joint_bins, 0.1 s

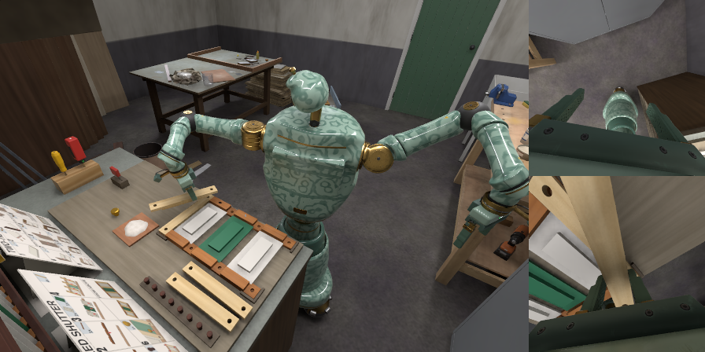R joints 94 97 -82 123 143 -119 107, 310 -427 110, -17 13 -98, -64 -76 1, 39. L joints 41 131 -39 113 149 -91 67, 283 537 218, 0 0 -100, 70 -71 0, 110. Torso joints 284. Base. Camera 978 119 827, -75 -26 -61, -34 94 1

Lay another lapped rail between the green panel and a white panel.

127 110 131 133 128 125 132 70 128 128 128 128 128 128 128 255 128 128 128 128
